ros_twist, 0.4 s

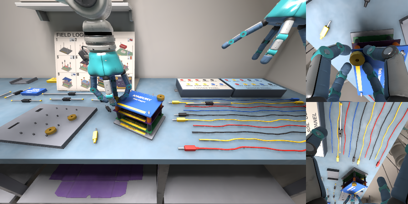R 472 -300 205, -2 15 -99, -82 56 10, 116, tips 0 -65 123, 96 0 109, 0 65 123, -96 0 109. L 420 115 103, 0 1 -100, 97 22 0, 31, tips 0 22 123, 22 0 123, 0 -22 123, -22 0 123. Base. Head 0 34. Camera 165 0 264, 82 0 -57, 0 -100 0

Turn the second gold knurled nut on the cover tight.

right_twist: {linear: {x: 0.000, y: 0.000, z: 0.000}, angular: {x: 0.00, y: 0.00, z: 0.00}}
right_gripper: {position: 0.116}
right_thumb: {thumb_x: 0.000, thumb_y: 0.000, thumb_z: 0.000}
right_index: {index_x: 0.000, index_y: 0.000, index_z: 0.000}
right_middle: {middle_x: 0.000, middle_y: 0.000, middle_z: 0.000}
right_ring: {ring_x: 0.000, ring_y: 0.000, ring_z: 0.000}
left_twist: {linear: {x: 0.001, y: -0.001, z: 0.003}, angular: {x: -0.01, y: -0.02, z: 2.09}}
left_gripper: {position: 0.027}
left_thumb: {thumb_x: 0.000, thumb_y: -0.009, thumb_z: 0.000}
left_index: {index_x: -0.011, index_y: 0.000, index_z: 0.000}
left_middle: {middle_x: 0.000, middle_y: 0.010, middle_z: 0.000}
left_ring: {ring_x: 0.009, ring_y: 0.000, ring_z: 0.000}
cmd_vel: {linear: {x: 0.000, y: 0.000}, angular: {z: 0.000}}
head: {pan: 0.00, tilt: 0.00}
